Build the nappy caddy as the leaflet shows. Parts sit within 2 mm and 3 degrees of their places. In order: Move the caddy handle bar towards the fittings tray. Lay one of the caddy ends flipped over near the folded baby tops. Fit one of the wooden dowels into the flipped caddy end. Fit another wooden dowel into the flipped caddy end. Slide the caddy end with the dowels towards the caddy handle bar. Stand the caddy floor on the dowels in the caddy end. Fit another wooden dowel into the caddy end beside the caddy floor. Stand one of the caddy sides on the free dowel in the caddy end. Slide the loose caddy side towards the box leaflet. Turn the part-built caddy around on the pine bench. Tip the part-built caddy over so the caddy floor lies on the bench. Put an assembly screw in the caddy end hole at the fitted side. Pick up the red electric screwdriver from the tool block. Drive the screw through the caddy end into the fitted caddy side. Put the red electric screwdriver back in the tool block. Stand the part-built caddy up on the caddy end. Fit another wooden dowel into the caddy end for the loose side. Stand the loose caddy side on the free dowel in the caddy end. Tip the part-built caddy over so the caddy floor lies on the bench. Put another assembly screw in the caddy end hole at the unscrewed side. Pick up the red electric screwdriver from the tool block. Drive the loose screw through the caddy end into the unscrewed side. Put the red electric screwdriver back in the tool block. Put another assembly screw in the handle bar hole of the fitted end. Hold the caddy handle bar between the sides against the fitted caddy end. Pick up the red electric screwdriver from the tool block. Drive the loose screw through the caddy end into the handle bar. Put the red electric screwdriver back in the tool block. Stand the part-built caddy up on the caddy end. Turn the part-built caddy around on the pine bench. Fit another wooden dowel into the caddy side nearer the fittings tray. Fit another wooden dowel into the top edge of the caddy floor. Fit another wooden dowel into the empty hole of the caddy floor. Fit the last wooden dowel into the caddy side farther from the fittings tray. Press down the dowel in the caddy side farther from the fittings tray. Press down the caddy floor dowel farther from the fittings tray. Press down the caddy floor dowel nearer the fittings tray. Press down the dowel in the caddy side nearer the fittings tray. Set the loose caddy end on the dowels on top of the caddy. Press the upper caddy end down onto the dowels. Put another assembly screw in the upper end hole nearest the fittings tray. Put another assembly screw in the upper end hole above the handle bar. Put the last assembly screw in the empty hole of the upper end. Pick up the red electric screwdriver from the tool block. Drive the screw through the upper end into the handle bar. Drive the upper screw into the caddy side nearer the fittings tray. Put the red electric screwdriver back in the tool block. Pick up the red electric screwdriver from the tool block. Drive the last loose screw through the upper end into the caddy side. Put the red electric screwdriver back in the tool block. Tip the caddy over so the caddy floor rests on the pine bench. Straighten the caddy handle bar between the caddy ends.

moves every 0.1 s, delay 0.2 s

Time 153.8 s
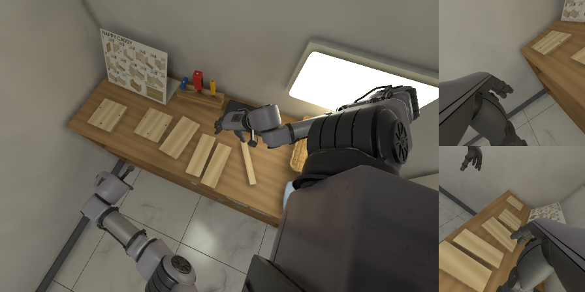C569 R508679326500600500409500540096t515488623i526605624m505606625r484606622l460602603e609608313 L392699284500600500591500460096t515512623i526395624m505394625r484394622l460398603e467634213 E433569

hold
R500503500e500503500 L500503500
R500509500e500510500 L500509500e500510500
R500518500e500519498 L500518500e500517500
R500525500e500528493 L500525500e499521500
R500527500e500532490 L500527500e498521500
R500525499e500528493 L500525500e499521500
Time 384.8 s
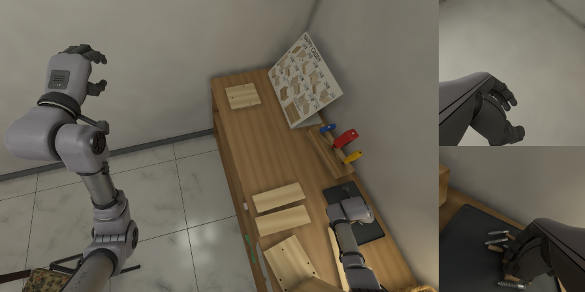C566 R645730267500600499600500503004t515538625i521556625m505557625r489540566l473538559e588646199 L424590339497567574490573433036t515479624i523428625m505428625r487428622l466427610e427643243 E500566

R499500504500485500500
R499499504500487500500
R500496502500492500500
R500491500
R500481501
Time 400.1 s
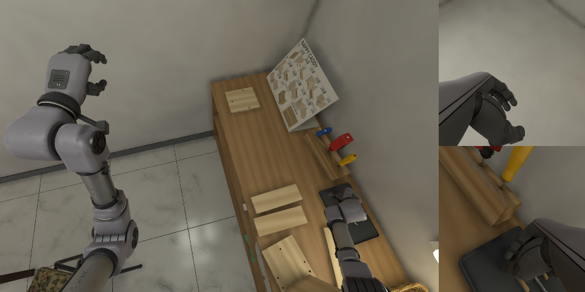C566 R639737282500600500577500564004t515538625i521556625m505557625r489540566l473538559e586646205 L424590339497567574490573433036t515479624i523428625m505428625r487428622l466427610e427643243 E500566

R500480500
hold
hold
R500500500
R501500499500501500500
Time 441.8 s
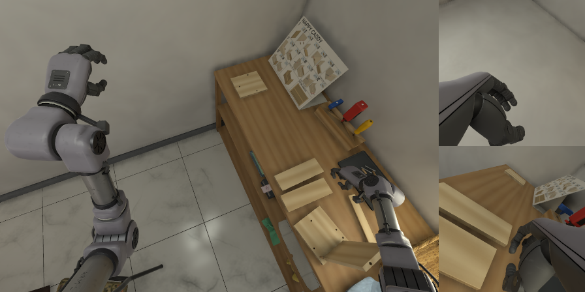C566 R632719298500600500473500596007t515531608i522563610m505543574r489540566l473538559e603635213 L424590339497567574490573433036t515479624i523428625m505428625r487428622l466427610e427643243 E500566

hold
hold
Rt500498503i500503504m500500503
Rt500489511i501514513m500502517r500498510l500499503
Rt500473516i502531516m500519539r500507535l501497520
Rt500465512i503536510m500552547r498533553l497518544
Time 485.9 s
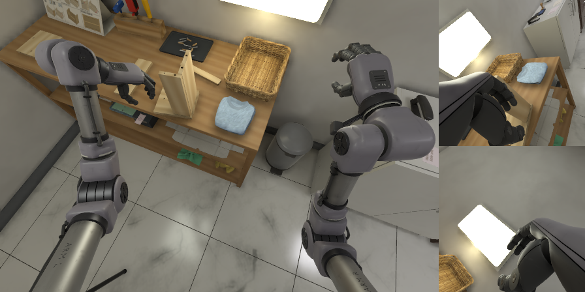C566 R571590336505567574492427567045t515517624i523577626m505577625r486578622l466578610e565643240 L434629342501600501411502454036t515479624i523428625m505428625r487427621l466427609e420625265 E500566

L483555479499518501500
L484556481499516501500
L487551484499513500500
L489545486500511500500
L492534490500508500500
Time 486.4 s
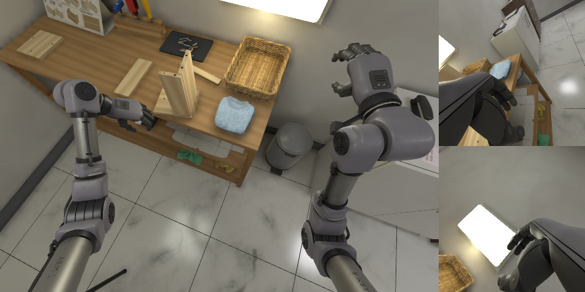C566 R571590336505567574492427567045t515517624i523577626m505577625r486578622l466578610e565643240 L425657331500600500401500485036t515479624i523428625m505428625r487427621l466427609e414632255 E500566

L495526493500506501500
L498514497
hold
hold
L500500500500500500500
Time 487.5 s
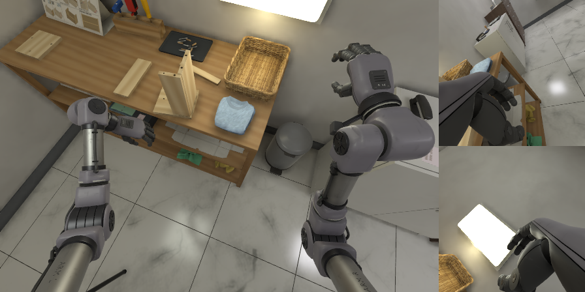C566 R571590336505567574492427567045t515517624i523577626m505577625r486578622l466578610e563643241 L422671327500600500400500496036t515479624i523428625m505428625r487427621l466427609e412633254 E500566

B525541478
B528546475
B531550472
B534555469
B536558468
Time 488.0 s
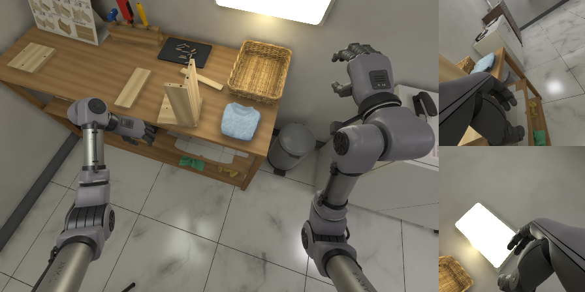C566 R571590336505567574492426567045t515517624i523577626m505577625r486578622l466578610e562643241 L422671328500600500400500496036t515479624i523428625m505428625r487427621l466427609e411633256 E500566

B538561467
B539562466
B540564465
B539562466
B538561466
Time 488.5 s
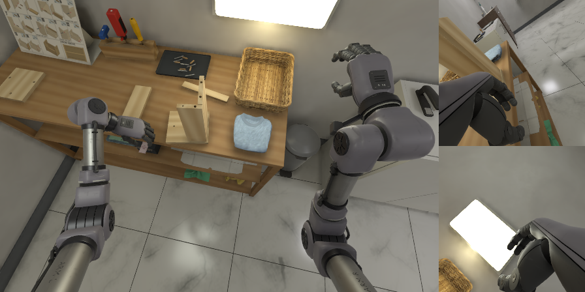C566 R571590336505567574492426567045t515517624i523577626m505577625r486578622l466578610e562643242 L422671328500600500400500496036t515479624i523428625m505428625r487427621l466427609e411633256 E500566

B537559467
B534555469
B532551472
B529547474
B525541478
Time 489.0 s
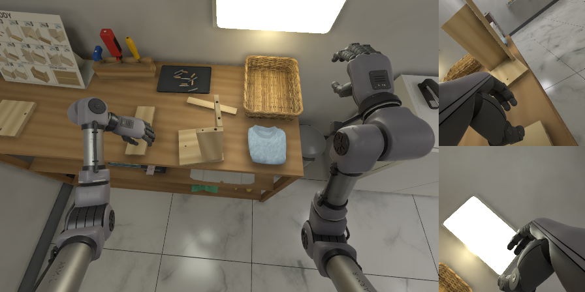C566 R571590336505567574492426567045t515517624i523577626m505577625r486578622l466578610e563643241 L421671328500600500400500496036t515479624i523428625m505428625r487427621l466427609e412633255 E500566

B520534482
B516527485
B512519489
B507511494
hold
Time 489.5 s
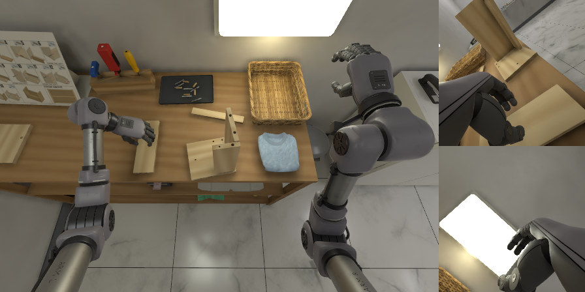C566 R571590336505567574492426567045t515517624i523577626m505577625r486578622l466578610e564643241 L421671328500600500400500496036t515479624i523428625m505428625r487427621l466427609e413633254 E500566

hold
hold
hold
hold
hold
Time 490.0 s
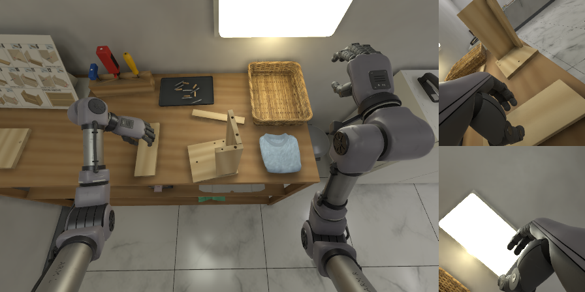C566 R571590336505567574492427567045t515517624i523577626m505577625r486578622l466578610e564643240 L422671328500600500400500496036t515479624i523428625m505428625r487427621l466427609e413633253 E500566

hold
Lt500503500i500497500m500497500r500497500l499497500
L501500501500501500500t500507500i501494500m500494500r499494500l499494500
Lt500510500i501491500m500491500r499491500l498491500
Lt500511500i501489500m500489500r499489500l498492501
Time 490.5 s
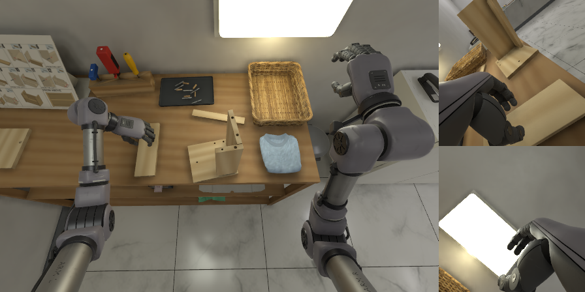C566 R571590336505567574492427567045t515517624i523577626m505577625r486578622l466578610e565643240 L422671328500600500400500496039t515480624i523426625m505426625r487426621l466426609e414633253 E500566

Lt500511500i501489500m500489500r499489500l498492501
Lt500512500i501489500m500488500r499489500l499493500
Lt500512500i501489500m500489500r499489500l498493498
Lt500512500i501489500m500489500r499489500l498490496
Lt500511500i501490500m500489500r499490500l498489495
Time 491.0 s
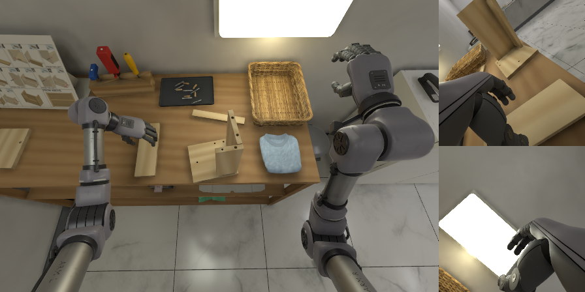C566 R571590336505567574492427567045t515517624i523577626m505577625r486578622l466578610e565643240 L422671328500600500400500497072t515496624i524410625m505410625r485410622l463412609e414633253 E500566

Lt500510499i501490499m500489500r499492500
Lr499493500
Ll499493497
Lr500497500
L500506500
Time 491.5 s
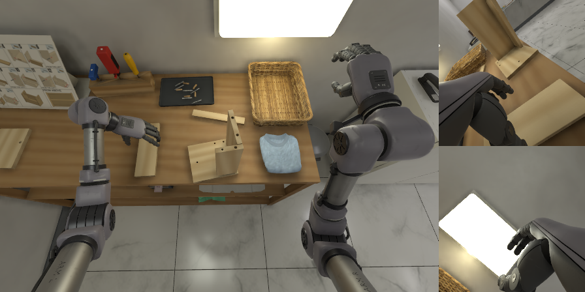C566 R571590336505567574492427567045t515517624i523577626m505577625r486578622l466578610e565643240 L422671328500600500400500497096t515511623i526395624m505394626r484396622l462404606e414633253 E500566

L500514500
L500521499
L500522499
L500521500
L501519500
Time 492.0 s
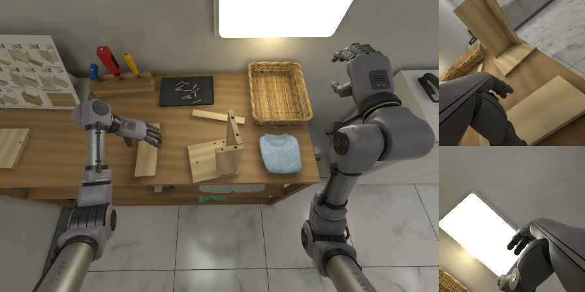C566 R571590336505567574492427567045t515517624i523577626m505577625r486578622l466578610e565643240 L422677328500600500400500497096t515512623i526394624m505394626r484394622l461400604e415634253 E500566

L501512500
hold
hold
Lr500501500l500501501
Lt500497501i500504501m500504500r500504500l501504502
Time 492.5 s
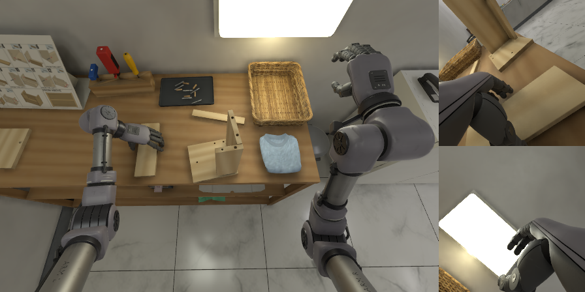C566 R571590336505567574492426567045t515517624i523577626m505577625r486578622l466578610e565643240 L422683328500600500400500497096t515512623i526394624m505394626r484394622l461400604e416634253 E500566

L500501500t500496501m500505500r500505500
Lt500496501i500504501r500505500
Lt500496501i500505500m500504500r500505500
Lt500494500i500505500m500505500r500505500l500501501
Li500504500r500505500
Lt500496500i500504500m500505500r500505500l501502501
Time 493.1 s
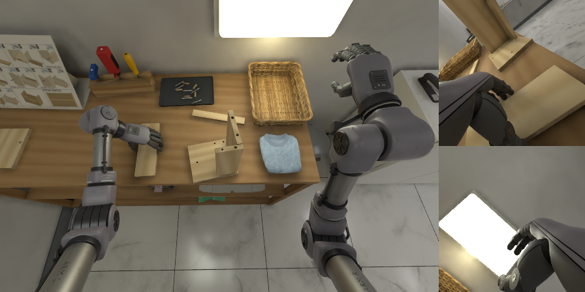C566 R571590336505567574492427567045t515517624i523577626m505577625r486578622l466578610e565643240 L422684328500600500400500497092t515507624i525402626m505400625r485401622l461403606e416634253 E500566

Lt500496500i500505500m500505500r500505500l501504502
Lt500495500m500505500r500505500l501505502
Li500501500m500505500r500505500
Lt500501500i500498500m500505500r500501500l501503501
Lt500497500i500501500m500500499l501503501
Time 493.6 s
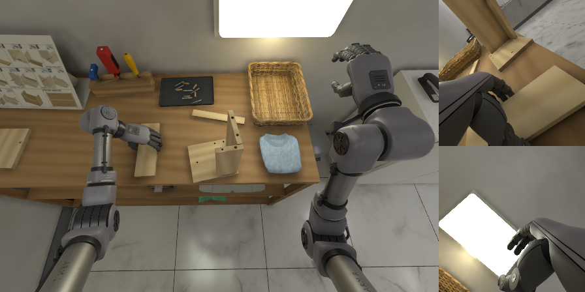C566 R571590336505567574492427567045t515517624i523577626m505577625r486578622l466578610e565643240 L422684328500600500400500497078t515500624i525407625m505407625r485408622l463409608e416634253 E500566

Lt500488501i500506501m500501500r500501500
Lt501478501i499511501m500503500r500503500
Lt501475500i499512500m500506500
Lt501477500r500504500
hold
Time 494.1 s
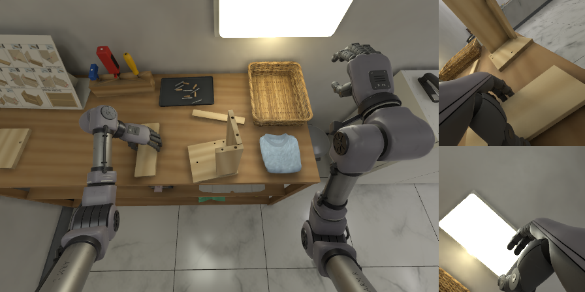C566 R571590336505567574492427567045t515517624i523577626m505577625r486578622l466578610e565643240 L422684328500600500400500497076t515498625i525408626m505407625r485408621l463413610e416634253 E500566

hold
L488500496
L476500492
L467500489
L466500487500500499500
L467500488
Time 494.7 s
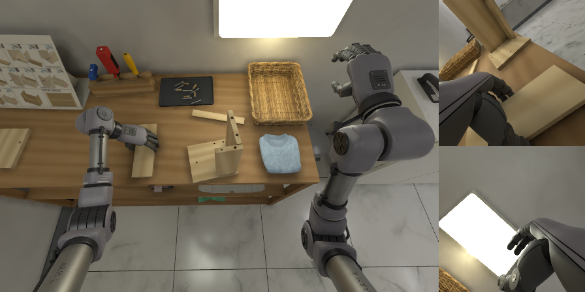C566 R571590336505567574492427567045t515517624i523577626m505577625r486578622l466578610e565643240 L416684326500600500400500497075t515498625i525408625m505408625r485408621l464413610e411634251 E500566

L467500488
L467500488
L467500488
L466500488
L467500488
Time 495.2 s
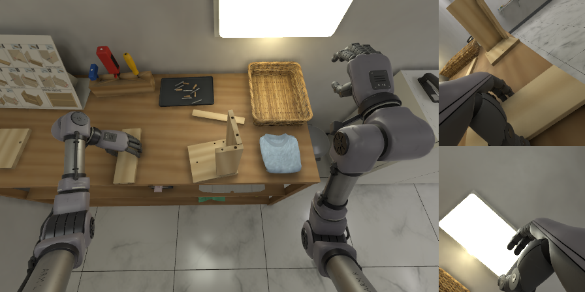C566 R571590336505567574492426567045t515517624i523577626m505577625r486578622l466578610e565643240 L399684320500600500400500497075t515498625i525408625m505408625r485408621l464413610e399630247 E500566

L466501488
L466501488
L467500488
L468500488
L467500488
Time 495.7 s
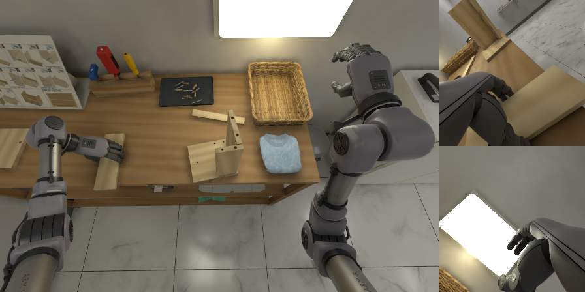C566 R571590336505567574492426567045t515517624i523577626m505577625r486578622l466578610e565643240 L382684314501600500400501497075t515498625i525408625m505408625r485408621l464413610e391625246 E500566

L466500488
L467500488
L468501489
L472501490
L478500492
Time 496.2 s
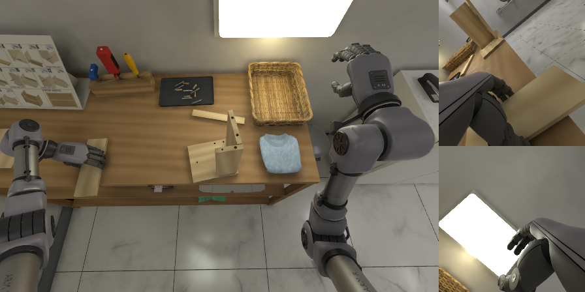C566 R571590336505567574492426567045t515517624i523577626m505577625r486578622l466578610e565643240 L365684308501600500400501497075t515498625i525408625m505408625r485408621l464413610e385617250 E500566

L488500495
hold
hold
hold
hold
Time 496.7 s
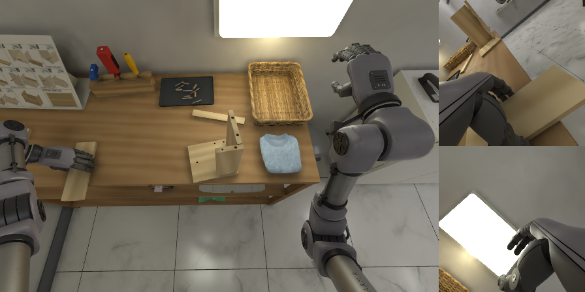C566 R571590336505567574492426567045t515517624i523577626m505577625r486578622l466578610e565643240 L357684306501600500400501497075t515498625i525408625m505408625r485408621l464413610e385610255 E500566

hold
L501501499
hold
hold
hold
Lt501489500i500506500m500503500r500502500
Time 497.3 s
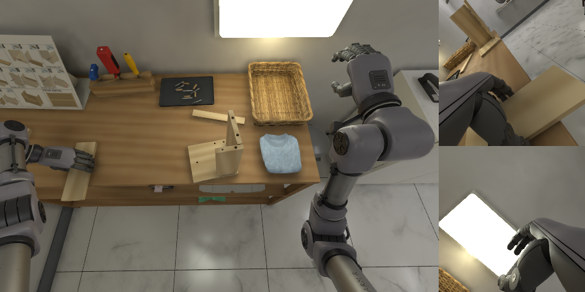C566 R571590336505567574492426567045t515517624i523577626m505577625r486578622l466578610e565643240 L357684306500600500400500497077t515499624i525407626m505407626r485407622l463413610e385611254 E500566

Lt500499500i500500501m500500501r500500501
Lt500501500i500499500m500499500r500499500l500499500
Li500499500m500499500r500499500
L501500500t500500501i500499500m500499500r500499500l500498500
Lt500500501i500499500m500498500r500498500
Lt500504500i500495500m500495500r500495500l499495498
L500500500t501509499i501492500m500492500r499491500l498490496
Lt501512498i501490499m500489500r499489500l497488495
Lt501508498i501493499r499493500l498491496
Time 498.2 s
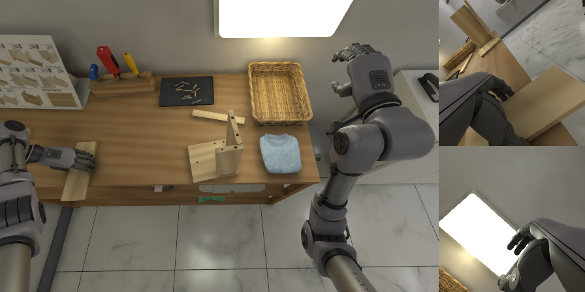C566 R571590336505567574492427567045t515517624i523577626m505577625r486578622l466578610e565643240 L357684306501600500400501497088t514505625i525401626m505402626r485402622l462407608e385611254 E500566

Lr500496500
hold
hold
hold
hold
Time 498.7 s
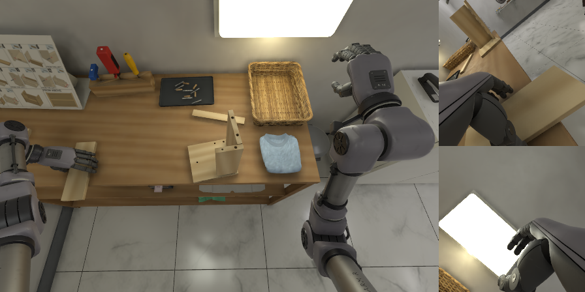C566 R571590336505567574492427567045t515517624i523577626m505577625r486578622l466578610e565643240 L357684306501600500400501497096t515512623i526394624m505394626r484394622l460398603e385611254 E500566

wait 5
L500491500501499500500
L500482500
L499476499
L499476500500500500500
L499479501
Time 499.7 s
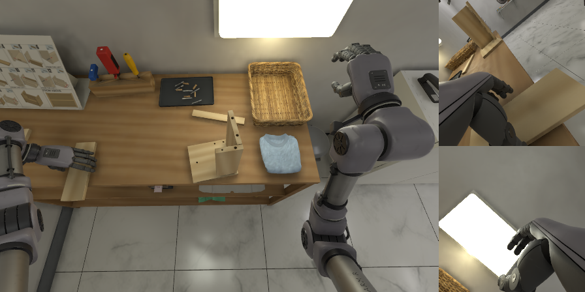C566 R571590336505567574492427567045t515517624i523577626m505577625r486578622l466578610e565643240 L357679306500600501400500496096t515512623i526394624m505394626r484394622l460398603e381614247 E500566

L500484499
L501491499
hold
hold
hold
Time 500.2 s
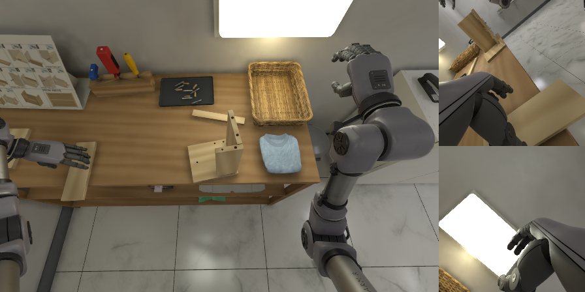C566 R571590336505567574492427567045t515517624i523577626m505577625r486578622l466578610e565643240 L357671306500600501400500496096t515512623i526394624m505394626r484394622l460398603e379614244 E500566

B498497500
B493491501
B485481501
L502502498 B476471501
B468462502
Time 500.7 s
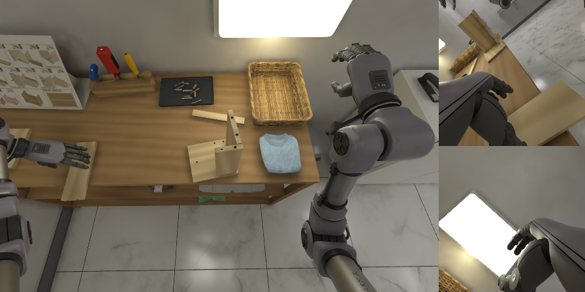C566 R571590336505567574492426567045t515517624i523577626m505577625r486578622l466578610e566643239 L357671306500600501400500496096t515512623i526394624m505394626r484394622l460398603e380614242 E500566

B463455503
B459450503
B457447502
B456446502
B458449503
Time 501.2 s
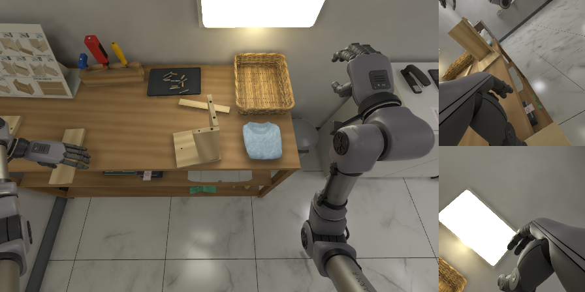C566 R571590336505567574492426567045t515517624i523577626m505577625r486578622l466578610e567643238 L357671306500600501400500496096t515512623i526394624m505394626r484394622l460398603e382614241 E500566

B462453503
B467459502
B473467502
B481477501
B489487501
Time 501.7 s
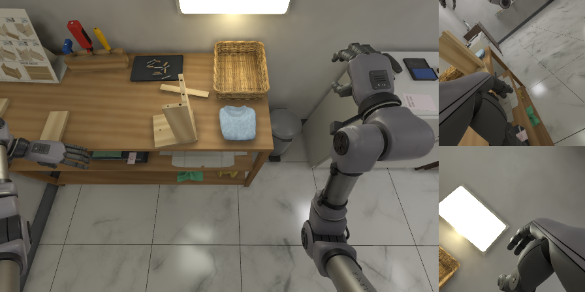C566 R571590336505567574492427567045t515517624i523577626m505577625r486578622l466578610e566643239 L357671306500600501400500496096t515512623i526394624m505394626r484394622l460398603e380614242 E500566

hold
hold
hold
hold
hold
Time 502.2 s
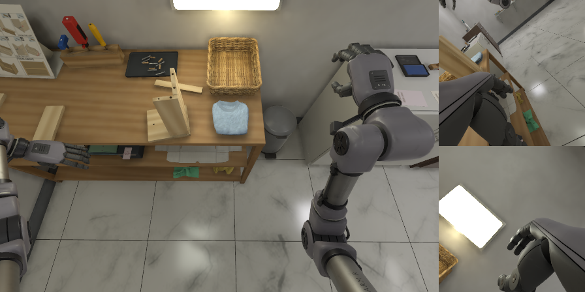C566 R571590336505567574492426567045t515517624i523577626m505577625r486578622l466578610e565643240 L357671306500600501400500496096t515512623i526394624m505394626r484394622l460398603e379614244 E500566

hold
hold
L509492512503502499500t500493502i500501501m500501500r500501500l500501501
L520484524506503498500t500490502i500504501m500505500r500505500l501503502
L530476535509505498500t500487501i499507501m500508500r501508500l501506503
